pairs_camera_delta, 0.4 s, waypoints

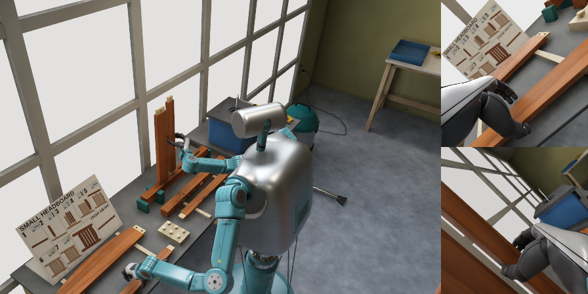R -254 -47 1977, -84 -35 41, 54 -47 70, 39, tips 15 21 124, 21 74 125, 4 75 125. L -358 572 1610, -6 81 58, 84 35 -41, 57, tips 15 -11 124, 21 -83 125, 4 -83 125. Base. Camera 1474, 6 -81 -59

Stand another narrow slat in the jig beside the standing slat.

R: position x=+2 y=+15 z=+10 rotation rx=+0.1 ry=-0.3 rz=+0.4 grip=-14 thumb thumb_x=+5 thumb_y=+36 thumb_z=-13 index index_x=-1 index_y=-26 index_z=-8 middle middle_x=+0 middle_y=-13 middle_z=-4 | L: position x=+0 y=+9 z=+7 rotation rx=+0.0 ry=+0.1 rz=-0.1 grip=+1 thumb thumb_x=+0 thumb_y=+1 thumb_z=+0 index index_x=+0 index_y=-1 index_z=+0 middle middle_x=+0 middle_y=+0 middle_z=+0 | base forward=+0 left=+0 turn_left=+0.0
